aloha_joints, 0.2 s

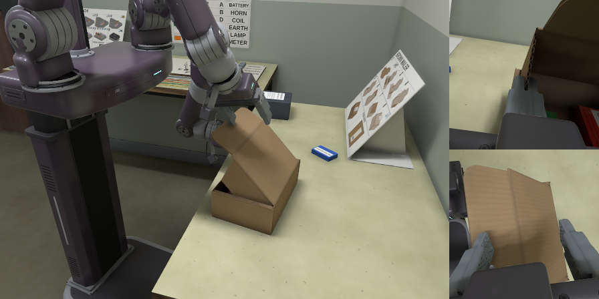R joints -8 22 27 105 -101 -31 24, 457 -17 231, 21 54 -81, 97 -2 23, 80. L joints -29 75 34 100 31 -113 15, 453 96 110, 100 0 -4, 0 -100 1, 2. Torso joints 794. Base. Camera 697 -700 549, -35 80 -49, 91 41 1
[-0.500, 1.310, 0.588, 1.747, 0.547, -1.969, 0.268, 0.02, -0.144, 0.389, 0.470, 1.830, -1.763, -0.545, 0.415, 0.85, 0.794, 0.000, 0.000, 0.000]

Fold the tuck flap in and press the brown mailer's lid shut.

[-0.500, 1.302, 0.588, 1.757, 0.544, -1.958, 0.271, 0.00, -0.148, 0.393, 0.537, 1.817, -1.673, -0.533, 0.311, 0.85, 0.794, 0.000, 0.000, 0.000]
